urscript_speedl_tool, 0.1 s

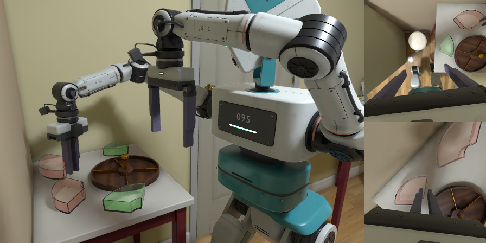R -370 393 787, -2 100 -4, 37 5 93, 16. L -29 209 613, 0 100 0, -61 0 79, 128. Base. Camera 471, 0 28 96, 100 0 0

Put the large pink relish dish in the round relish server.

speedl(in_tool([0.001, 0.003, 0.007, 0.00, 0.00, 0.00]), a=5) # right
rq_move(207) # right
speedl(in_tool([0.000, 0.000, 0.000, 0.00, 0.00, 0.00]), a=5) # left
rq_move(0) # left
set_base([0.000, 0.000, 0.00])
